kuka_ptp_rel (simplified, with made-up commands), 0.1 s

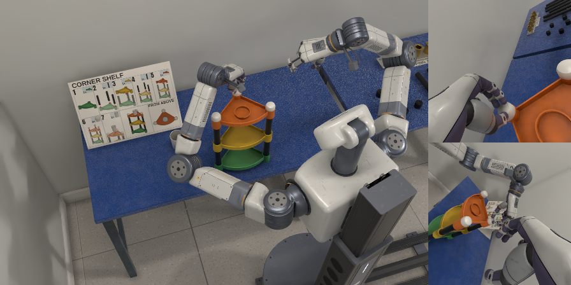R joints 113 45 -53 112 106 -88 3, 406 -113 478, 36 0 -93, 34 93 13, 60, tips 15 9 124, 24 84 125, 7 84 125, -10 40 66, -21 39 59. L joints 84 31 -42 95 90 -90 -3, 538 74 361, 7 -12 -99, -42 90 -14, 12, tips 14 -36 123, 24 -63 125, 6 -64 123, -10 -40 63, -21 -39 57. Torso joints 552. Base. Camera -433 703 1632, 51 -28 -81, -52 -86 -3

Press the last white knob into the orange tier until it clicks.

R: PTP_REL {A1 -0.48, A2 0.60, A3 0.09, A4 1.18, A5 -0.10, A6 0.45, A7 0.37}
R: GRIP(60.1)
L: PTP_REL {A1 0.75, A2 -0.58, A3 0.23, A4 -0.28, A5 0.00, A6 -0.57, A7 0.52}
L: GRIP(17.8)
L: SET_thumb({thumb_x 0.0, thumb_y 7.0, thumb_z 1.1})
L: SET_index({index_x 0.0, index_y -5.0, index_z 0.0})
L: SET_middle({middle_x 0.0, middle_y -4.0, middle_z 0.0})
L: SET_ring({ring_x 0.1, ring_y 0.6, ring_z 1.7})
SET_torso({t1 5.6})
